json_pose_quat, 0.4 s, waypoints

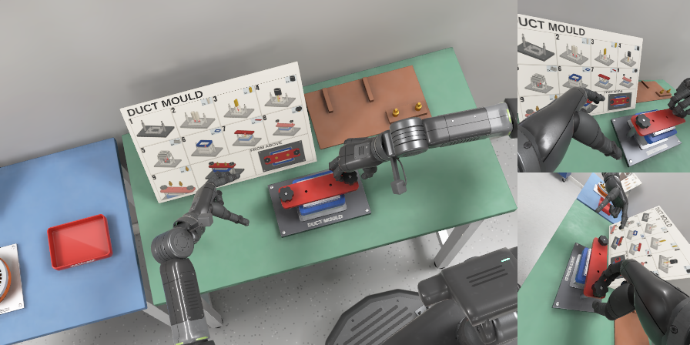R 426 -91 122, 0 1 -100, 61 79 1, 38, tips 17 23 124, 24 76 126, 7 76 126, -10 41 66, -22 39 59. L 530 165 142, -26 -70 -67, -94 34 0, 96, tips 15 11 123, 24 -102 125, 6 -105 125, -10 -40 66, -21 -39 59. Base. Camera 27 275 1641, 33 -12 -94, -56 -82 -10
{"right": {"position": [0.426, -0.091, 0.122], "rotation": [0.000, -0.322, -0.947, -0.003], "gripper": 0.038, "thumb": [0.017, 0.023, 0.124], "index": [0.024, 0.076, 0.126], "middle": [0.007, 0.076, 0.126], "ring": [-0.010, 0.041, 0.066], "little": [-0.022, 0.039, 0.059]}, "left": {"position": [0.530, 0.165, 0.142], "rotation": [0.333, 0.524, -0.749, 0.232], "gripper": 0.096, "thumb": [0.015, 0.011, 0.123], "index": [0.024, -0.102, 0.125], "middle": [0.006, -0.105, 0.125], "ring": [-0.010, -0.040, 0.066], "little": [-0.021, -0.039, 0.059]}, "base": [0.000, 0.000, 0.000]}

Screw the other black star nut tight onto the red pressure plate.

{"right": {"position": [0.431, -0.083, 0.121], "rotation": [-0.001, -0.304, -0.953, 0.000], "gripper": 0.036, "thumb": [0.016, 0.022, 0.124], "index": [0.023, 0.071, 0.125], "middle": [0.006, 0.073, 0.126], "little": [-0.021, 0.039, 0.059]}, "left": {"position": [0.531, 0.164, 0.142], "thumb": [0.015, 0.010, 0.124], "index": [0.023, -0.104, 0.125], "little": [-0.021, -0.039, 0.060]}, "base": [0.000, 0.000, -0.001]}
